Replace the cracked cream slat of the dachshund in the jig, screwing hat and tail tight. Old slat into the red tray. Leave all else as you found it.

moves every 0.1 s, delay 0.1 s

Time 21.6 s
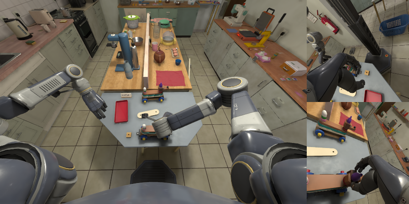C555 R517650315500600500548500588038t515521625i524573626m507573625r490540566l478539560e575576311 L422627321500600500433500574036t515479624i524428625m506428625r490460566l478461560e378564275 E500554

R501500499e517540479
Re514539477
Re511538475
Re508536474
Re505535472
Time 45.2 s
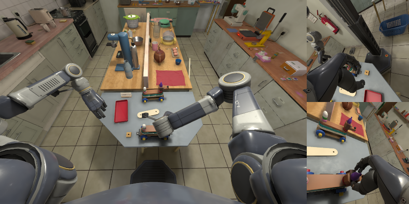C555 R518648315500600500548500588035t515522624i524572625m506571626r490540566l479539560e573569313 L422626321500600500433500574036t515479624i524428625m506428625r490460566l478461560e378563275 E500554

hold
hold
hold
R500500500
R500500500
hold
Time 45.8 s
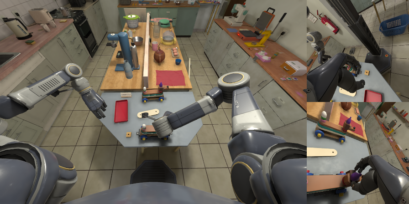C555 R517648315500600500548500588035t515522624i524572625m506571626r490540566l479539560e572569313 L422626321500600500433500574036t515479624i524428625m506428625r490460566l478461560e378563275 E500554

hold
Ri500499500m500498499
R501501498t500504500i500495500m500494499
R501502498m500495500
Ri500495500m500496500
Rt500503500i500495500m500496500
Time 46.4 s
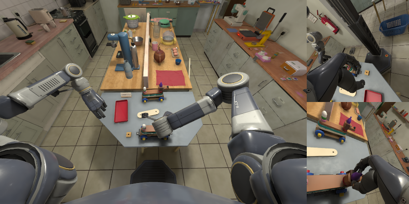C555 R517649315500600500548500588026t515526624i524567625m506566625r490540566l479539560e572569313 L422626321500600500433500574036t515479624i524428625m506428625r490460566l478461560e378563275 E500554

Rt500503500i500495500m500495500
Rt500503500i500495500m500495500
Rt499499500i500494500m500501500
Rt500504499i499498499m500498499r500500499
Rt500510497i499497498m499495497r500500497l500501498
R501500498500497501500t501511497l501500497
